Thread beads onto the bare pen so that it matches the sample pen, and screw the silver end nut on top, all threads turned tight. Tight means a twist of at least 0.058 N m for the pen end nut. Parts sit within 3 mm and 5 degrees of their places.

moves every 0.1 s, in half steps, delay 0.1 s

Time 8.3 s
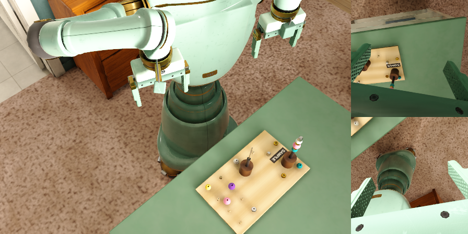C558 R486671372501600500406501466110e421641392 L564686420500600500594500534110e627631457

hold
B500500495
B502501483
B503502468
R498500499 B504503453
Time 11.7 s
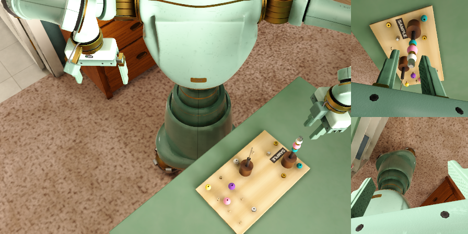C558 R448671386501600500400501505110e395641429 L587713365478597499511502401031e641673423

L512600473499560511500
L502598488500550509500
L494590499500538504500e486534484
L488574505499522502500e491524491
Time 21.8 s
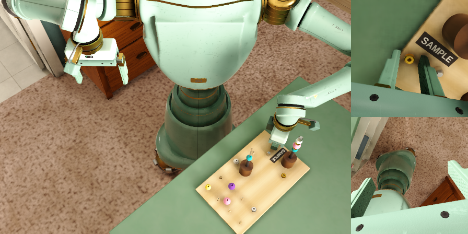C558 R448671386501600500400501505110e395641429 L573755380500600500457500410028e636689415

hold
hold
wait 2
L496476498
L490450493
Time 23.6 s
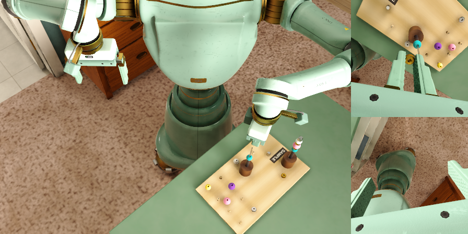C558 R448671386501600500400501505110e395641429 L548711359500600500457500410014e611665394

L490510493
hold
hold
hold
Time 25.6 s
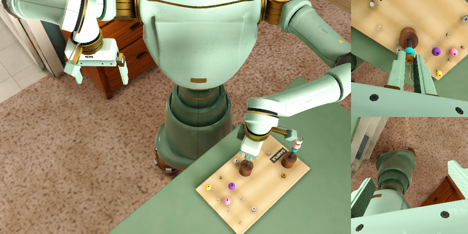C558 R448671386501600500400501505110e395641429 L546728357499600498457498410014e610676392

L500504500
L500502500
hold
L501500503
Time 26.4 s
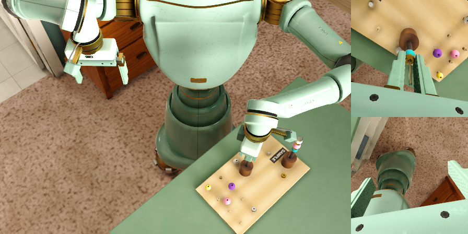C558 R448671386501600500400501505110e395641429 L546729357499600498457498410014e611676392

hold
hold
hold
hold
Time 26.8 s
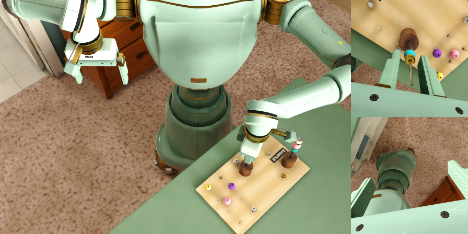C558 R448671386501600500400501505110e395641429 L546729357499600498457498410028e611677392

L476490507503504499507
L451482508504510497500
L435496481504524497500
L435520447501536498500
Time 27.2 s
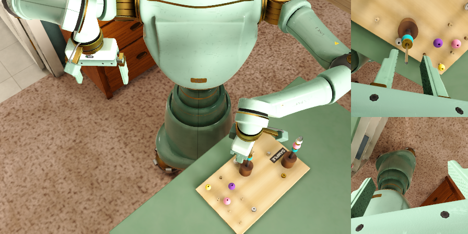C558 R448671386501600500400501505110e395641429 L539727357500600500451500413035e606675390

L452540424499544502500
L473552420499546502500
L488558425497540501500
L495556434497532501500
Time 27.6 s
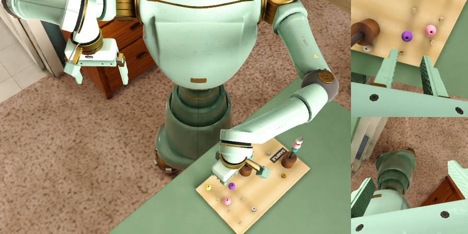C558 R448671386501600500400501505110e395641429 L530737341500600501426501433035e589683385

L498548453497520501500
L502538471497510501500
L503520486
hold
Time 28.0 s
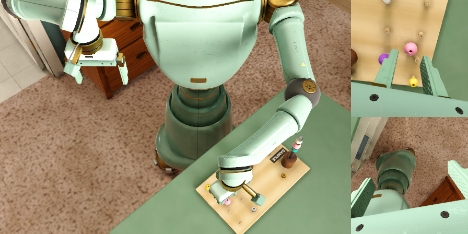C558 R448671386501600500400501505110e395641429 L529746332500600501418500443035e580690384

L500500500
L500500500
L500502500
L500508500498500499500
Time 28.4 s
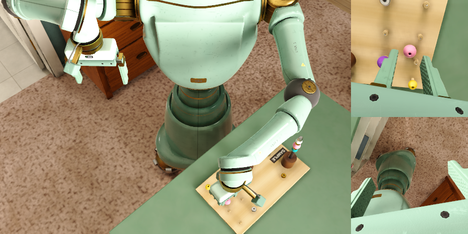C558 R448671386501600500400501505110e395641429 L529747332499600500418500443035e580691384

L500518500
L500524500
L500526500
L500522500
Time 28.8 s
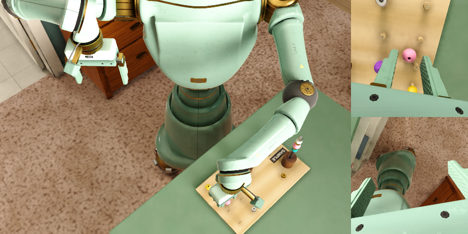C558 R448671386501600500400501505110e395641429 L529751331500600500418500443035e579693385

L500514500
L500508500
hold
hold
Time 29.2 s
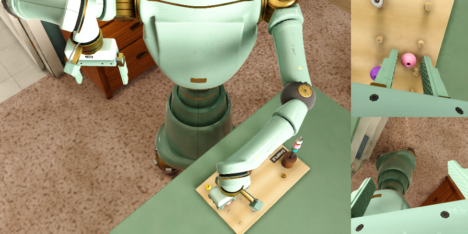C558 R448671386501600500400501505110e395641429 L529754331500600500418500443035e578695385

L502500501500502500465
hold
hold
hold
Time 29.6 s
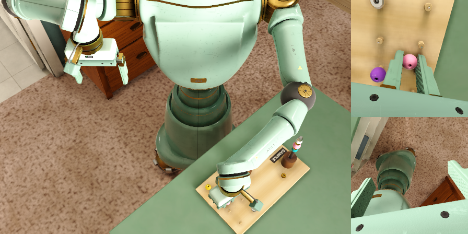C558 R448671386501600500400501505110e395641429 L529754331500600500417500444019e578695385

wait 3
L499498502
hold
hold
L501474503
L503448504e514468496
L504428509e518458496
L508414515e524452497
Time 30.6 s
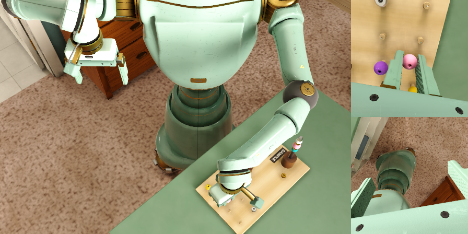C558 R448671385501600500400501505110e395641429 L529749332500600499417500444019e580692384

L515410524
L518412530
L524416540
L529420547
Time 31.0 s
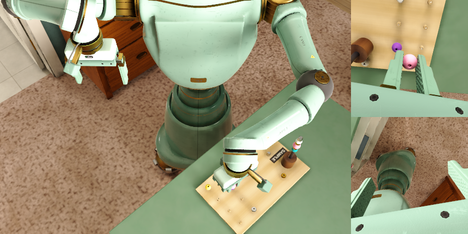C558 R448671386501600500400501505110e395641429 L532730336500600499417499444019e587681384

L534430555
L536438560
L538452561
L535468557
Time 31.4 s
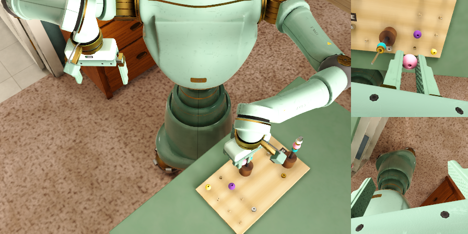C558 R448671386501600500400501505110e395641429 L539715348500600499417499444019e599671388

L527490544
L518504530
L508506515
hold
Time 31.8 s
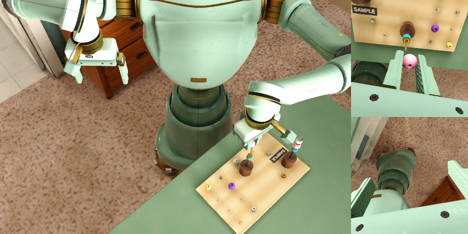C558 R448671386501600500400501505110e395641429 L545711357500600500417500444019e608668391

hold
hold
L506506497495500504500
L510512494491500509500
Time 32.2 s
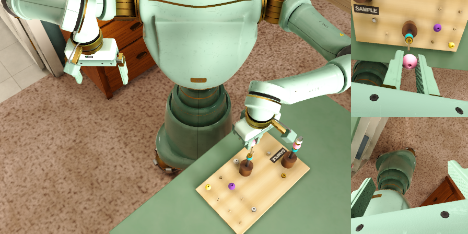C558 R448671386501600500400501505110e395641429 L545712358500600499417499444019e608668392

L508512498
L503508499
L499508502
L499508502
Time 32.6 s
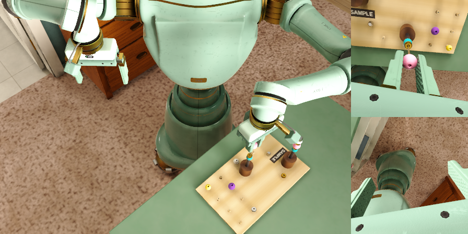C558 R448671386501600500400501505110e395641429 L546714357496600496417495444019e611672393

L502508501
L502510501
L500516500
L499524502
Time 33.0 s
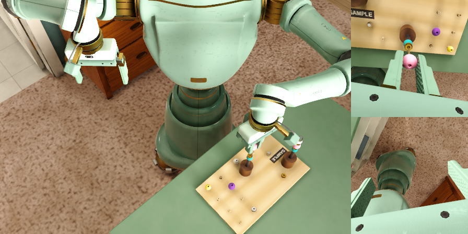C558 R448671386501600500400501505110e395641429 L546717357496600496417495444019e612673393

L499534502
L500538500
L500530500
L500518500
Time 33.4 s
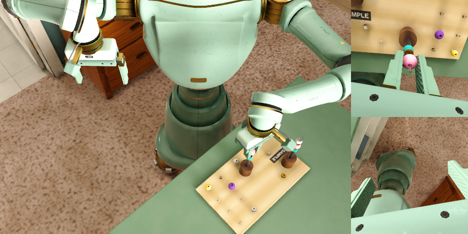C558 R448671386501600500400501505110e395641429 L546724357496600496417495444019e612678393

L500510500
L500508500
hold
hold
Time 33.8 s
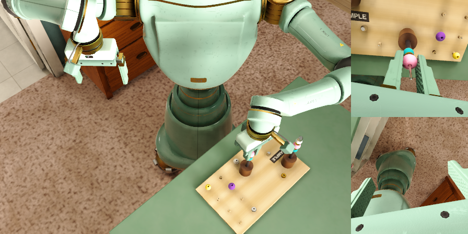C558 R448671386501600500400501505110e395641429 L546727357496600496417495444019e612680393

hold
L501498503500500500516
hold
hold
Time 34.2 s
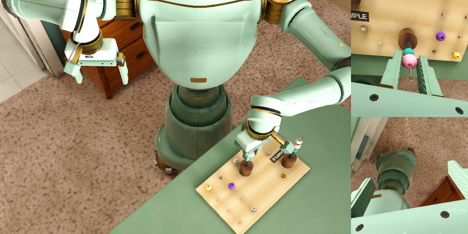C558 R448671386501600500400501505110e395641429 L546727357496600496417495444035e612680393

hold
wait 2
L503478495504502497493
L512460486510504494500
L535472480514512499500
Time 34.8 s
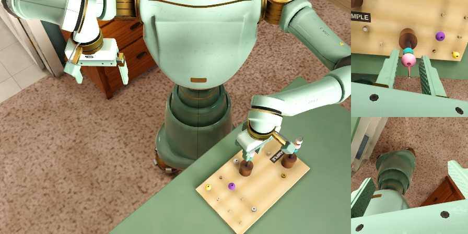C558 R448671386501600500400501505110e395641429 L547724356498600498417497445028e611679393

L559498479515520506500
L571528486518526509500
L569552494522528510500
L564564500523528508500
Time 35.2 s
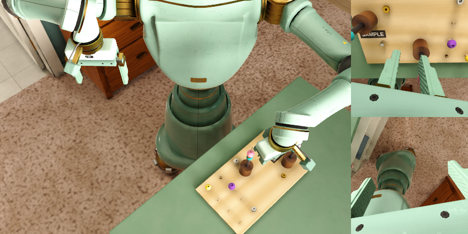C558 R448671386501600500400501505110e395641429 L560726352494599512409500459028e614679395

L560568503521528507500
L551562502515522506500
L540556501512516504500
L526546503506510501500
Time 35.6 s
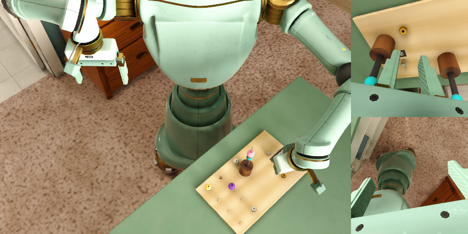C558 R448671386501600500400501505110e395641429 L572740353492596528403499476028e617689397

L515534501503504499500
L508518502
hold
hold
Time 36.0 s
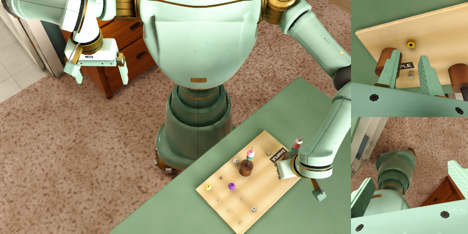C558 R448671386501600500400501505110e395641429 L575747353493595531402499479028e617693398

hold
L500508500498500499500
L500518500
L499522502
L499524502
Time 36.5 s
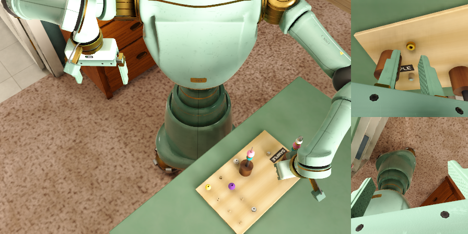C558 R448671386501600500400501505110e395641429 L575749353493595530402500479028e617694398

L500520500
L500514500
L500508500
hold
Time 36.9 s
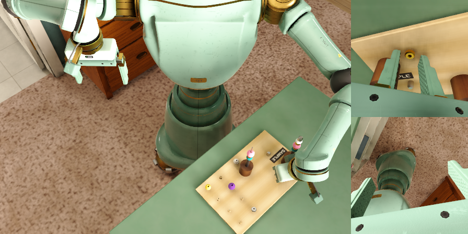C558 R448671386501600500400501505110e395641429 L575753353493595530402500479028e616697398

hold
L501500503500500500472
hold
hold
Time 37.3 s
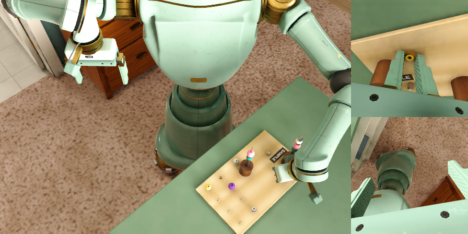C558 R448671386501600500400501505110e395641429 L575754353493595530402500479013e616697398

L500498500
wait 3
L497472501
L492444502
L481422506501490498500
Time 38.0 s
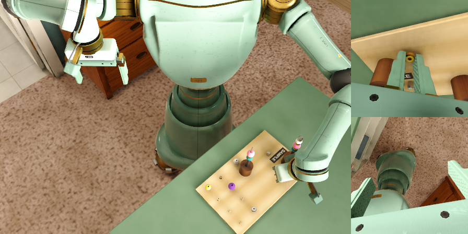C558 R448671386501600500400501505110e395641429 L575751353493595530402500479013e616696398

L468410508501476498500
L454406509500458500500
L443408513502442501500
L436414513502434501500
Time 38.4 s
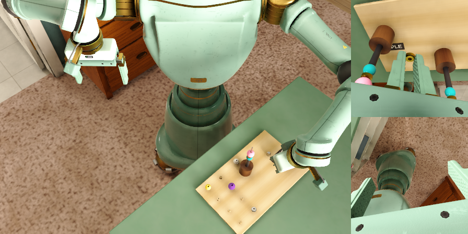C558 R448671386501600500400501505110e395641429 L568733354489596527408500462013e617685397

L430420512501434503500
L432430513501444503500
L436444513502456501500
L447466510502472501500
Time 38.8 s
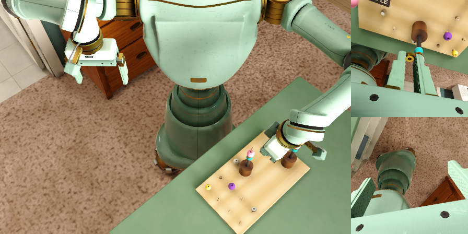C558 R448671386501600500400501505110e395641429 L554716356477595520435500424013e617674396

L462488507499488502500
L479498505
hold
hold
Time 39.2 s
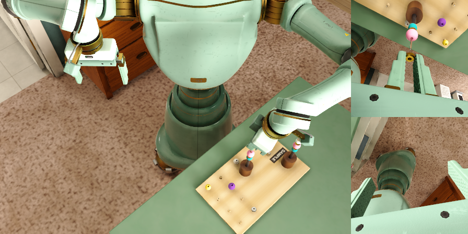C558 R448671386501600500400501505110e395641429 L545711358474595517445500416013e614671395

hold
L504504500496500498500
L507510499494500499500
L504510500496500500500
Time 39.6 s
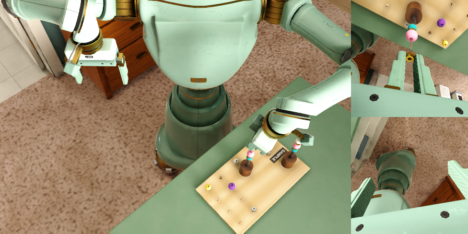C558 R448671386501600500400501505110e395641429 L545712358475596515445499416013e614671395

L502508501
L499506502
L499506502
L500508500
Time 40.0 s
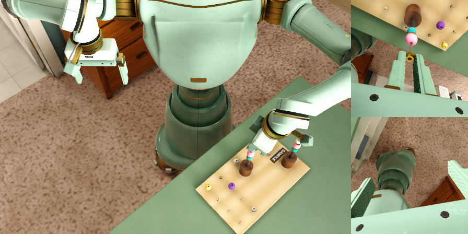C558 R448671386501600500400501505110e395641429 L546714358475596514445498416013e615673395

L500512500
L500518500
L501522503
L501520503
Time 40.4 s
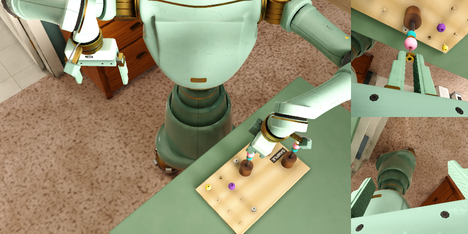C558 R448671386501600500400501505110e395641429 L546718357475596514445498416013e615675395

L500516500
L500510500
L500506500
hold
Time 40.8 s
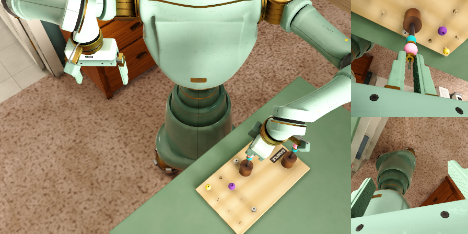C558 R448671386501600500400501505110e395641429 L546721357475596514445498416013e615677395

hold
hold
L499498502500500500515
hold
hold
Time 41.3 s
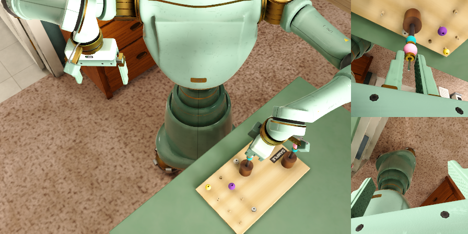C558 R448671386501600500400501505110e395641429 L545721357475596514445498416028e615677395

L502500501
hold
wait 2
L480504516499498493503
L463514530495494484500
